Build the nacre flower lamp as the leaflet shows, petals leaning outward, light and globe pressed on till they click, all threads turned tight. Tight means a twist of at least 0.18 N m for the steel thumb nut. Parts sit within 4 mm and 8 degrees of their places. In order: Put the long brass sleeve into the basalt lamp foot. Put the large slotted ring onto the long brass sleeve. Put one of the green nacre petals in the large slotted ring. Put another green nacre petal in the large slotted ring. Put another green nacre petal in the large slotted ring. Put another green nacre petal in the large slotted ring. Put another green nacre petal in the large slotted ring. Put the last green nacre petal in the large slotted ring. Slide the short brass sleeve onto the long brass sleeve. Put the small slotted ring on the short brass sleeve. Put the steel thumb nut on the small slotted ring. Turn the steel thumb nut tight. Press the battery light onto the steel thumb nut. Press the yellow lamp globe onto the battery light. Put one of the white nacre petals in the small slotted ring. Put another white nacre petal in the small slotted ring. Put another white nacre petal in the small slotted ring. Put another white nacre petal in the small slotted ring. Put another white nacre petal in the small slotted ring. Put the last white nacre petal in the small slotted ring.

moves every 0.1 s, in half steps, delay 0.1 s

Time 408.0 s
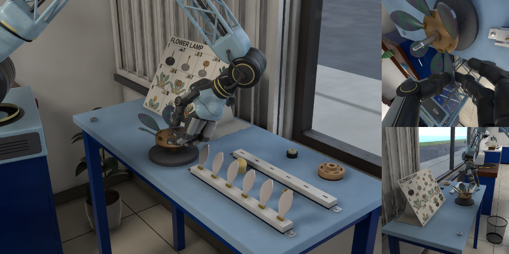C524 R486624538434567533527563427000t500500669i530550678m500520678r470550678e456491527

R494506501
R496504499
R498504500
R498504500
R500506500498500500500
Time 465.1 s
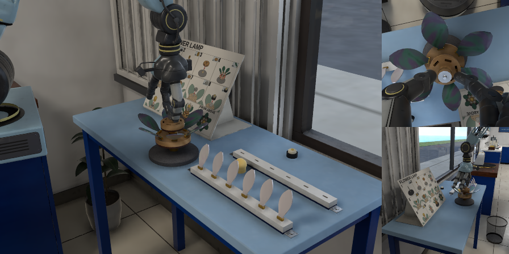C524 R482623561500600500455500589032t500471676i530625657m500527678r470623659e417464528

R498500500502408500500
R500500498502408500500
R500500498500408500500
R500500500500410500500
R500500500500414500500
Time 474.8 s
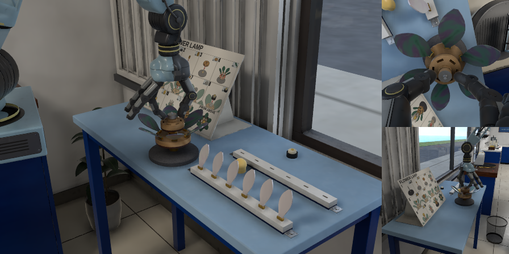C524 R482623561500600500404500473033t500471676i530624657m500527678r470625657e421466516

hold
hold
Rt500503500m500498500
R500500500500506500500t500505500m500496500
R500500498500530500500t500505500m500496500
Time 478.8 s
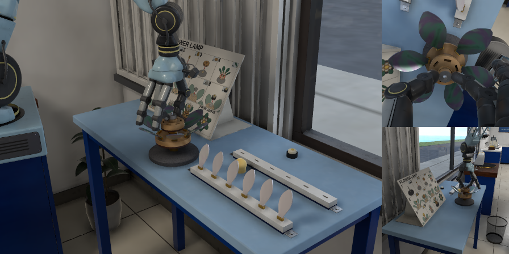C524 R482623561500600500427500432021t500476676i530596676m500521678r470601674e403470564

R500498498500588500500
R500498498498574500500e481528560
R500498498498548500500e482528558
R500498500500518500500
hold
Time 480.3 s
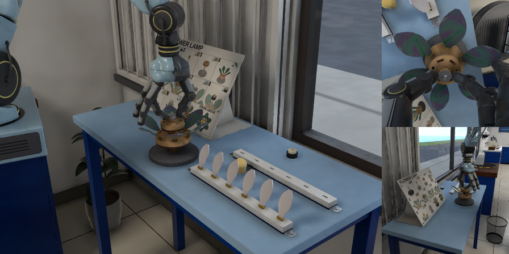C524 R482623561500600500406500467024t500475676i530596676m500522678r470601674e399475576

R500500502502402500500t500496500
R500498500500402500500i500505497r500504498
R500498498500402500500t500499500i500517491r500513492
R500500500502404500500i500522487m500501500r500517488
R500500500502404500500r500515489
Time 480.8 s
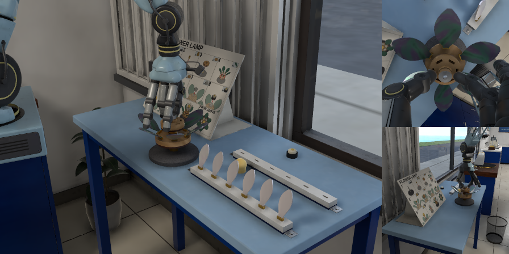C524 R482623561500600500471500404032t500471676i530602673m500526678r470605672e404469562

R500500500500406500500i500508494r500510492
R500498500500408500500i500506495r500508494
R500498500502406500500i500505495
R500500500502406500500i500505495r500503497
R500500500502408500500i500505496
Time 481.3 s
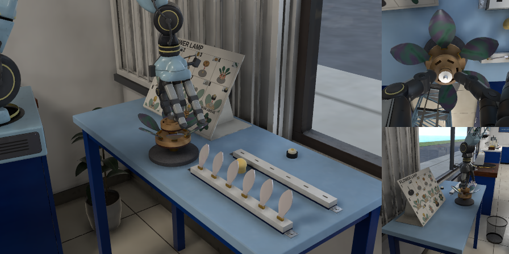C524 R482623561500600500558500419033t500471676i530620661m500527678r470623658e407466552

R500500500502408500500i500505496r500503497
R500500498500408500500r500505496
R500498500500408500500i500504496
R500498502502410500500i500502498r500503497
R500500500502412500500
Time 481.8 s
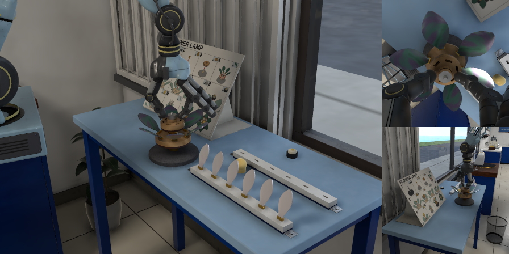C524 R482623561500600500600500495033t500471676i530623658m500527678r470624657e410465544

R500500498500412500500
R500500500500410500500
R500500500500410500500
R500500500502410502500
R500500500502412502500
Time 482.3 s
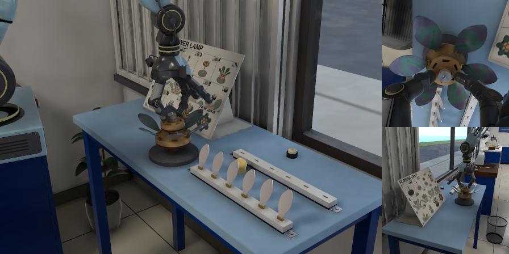C524 R482623561501600500569500573033t500471676i530625657m500527678r470625656e413464537

R500500500500412500500e505500485
R498500500500410500500
R498500500502410500500
R500500498502412500500
R500500500500410500500r500499501
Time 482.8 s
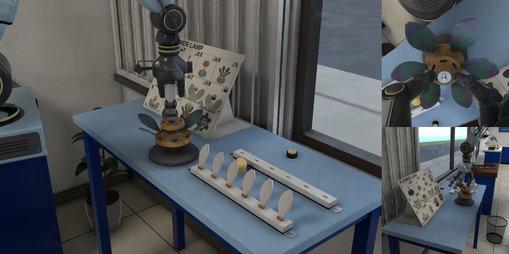C524 R482623561500600500489500599033t500471676i530625657m500527678r470625656e415464532

R500500502500410500500
R500500500502410500500
R500500498502410500500
R498500498500412500500
R500500500500412500500
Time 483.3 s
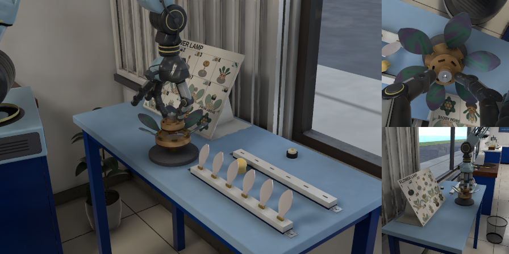C524 R482623561500600500417500555033t500471676i530625657m500527678r470624657e418465525

R500500500502410500500
R500500500502416500500e507502483
R500498500500426500500
R500498502500450500500
R500500498500480500500
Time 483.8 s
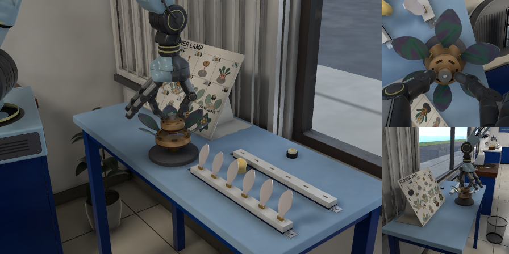C524 R482623561500600500403500478033t500471676i530625657m500527678r470624657e420465520

hold
hold
hold
Rt500504500m500496500
R500500500500506500500t500505500m500495500
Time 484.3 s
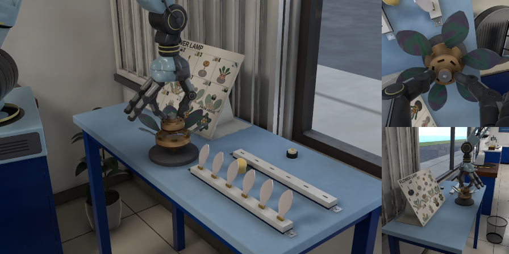C524 R482623561500600500405500469033t500471676i530625657m500527678r470624657e420466519

R500500500500528500500t500505500
R500500500500552500500t500505500m500495500
R500500500500574500500t500502500m500495500
R500500500500588500500t500499500m500495500
R500500500500592500500t500503499i500499501m500497499
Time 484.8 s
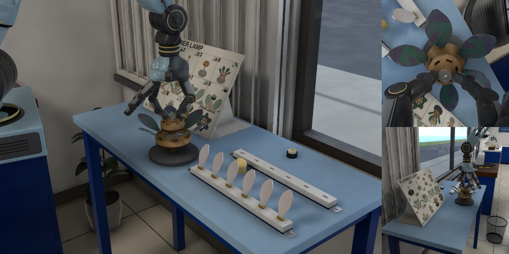C524 R482623561500600500401500514022t500475676i530625657m500521678r470624657e419465522

R500500500498592500500t500507498i500495505m500492497r500495504
R500500500498592500500t500511497i500493506m500488495r500493506
R500500500500592500500i500493506m500488495r500492506
R500500500500592500500i500492506m500487495r500492506
R500500502498592500500t500510497i500492506r500492506
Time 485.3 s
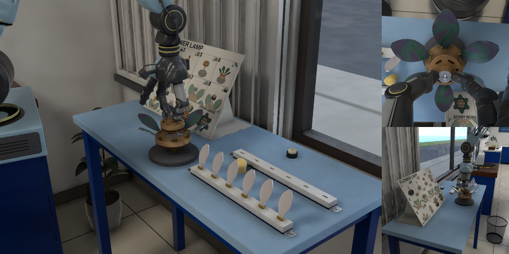C524 R482624561500600501449500586020t500476676i530618663m500520678r470617663e417465528

R500500502498592500500i500492506r500492505
R500500500500590500500i500492505r500492505
R500500500500590500500i500493505r500492505
R500500500500592500500r500492505
R500500500500592500500i500496502r500492505
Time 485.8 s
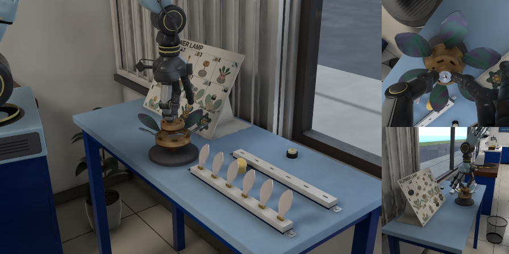C524 R482624561500600500534500594020t500477676i530607671m500520678r470605671e414465534

R500498500500592500500i500501499r500493504e489500530
R500500502500592500500
R500500502498592500500i500498501r500498501
R500498500498592500500
R500500502500592500500
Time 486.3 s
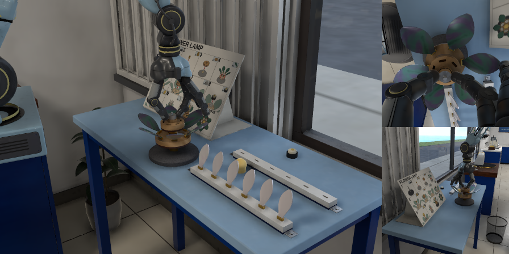C524 R482624561500600500594500533020t500477676i530605672m500520678r470597676e412465541

R500500500500592500500
R500498500500592500500i500498501r500499500
R500498502500592500500
R500500500500592500500
R500500500498592500500i500498501r500498500
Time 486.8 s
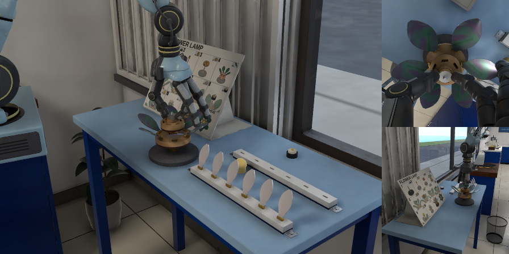C524 R482624561500600501585500447020t500477676i530601674m500520678r470596676e409465547

R500498500498592500500
R500498500500592500500
R500500500500594500500
R500500500500594500500
R500498502500588500500
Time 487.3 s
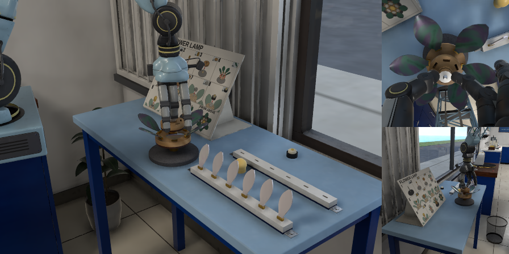C524 R482624561500600500511500401020t500477676i530600675m500521678r470594676e406467556

R500498500500576500500e485512538
R500498500500552500500
R500500502498522500500
R500500500
R500498500
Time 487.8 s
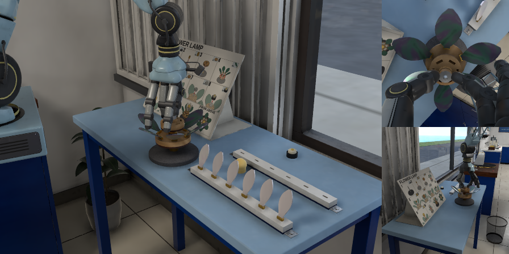C524 R482624561501600500463500407020t500477676i530600675m500521678r470594676e403469563

hold
hold
Rt500507498i500499500m500489497
R500498498500494500500t500502499m500496499
R500498498502472500500t500499500i500501500m500501500
R500500498502448500500i500501500
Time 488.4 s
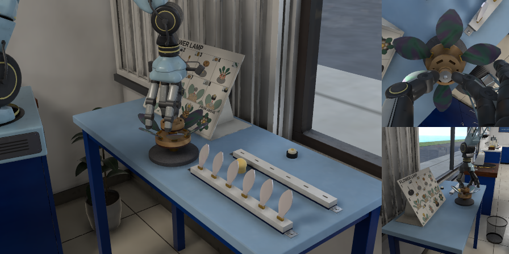C524 R482624561501600500468500405021t500477676i530598675m500521678r470594676e403469563

R500500498500426500500t500499500
R500500500500412500500t500499500m500501500
R500498500500406500500t500497500i500503498m500503500r500504498
R500498498500406500500t500495499i500510494m500505499r500512494
R500500500500406500500t500495499i500514491m500504500r500516491
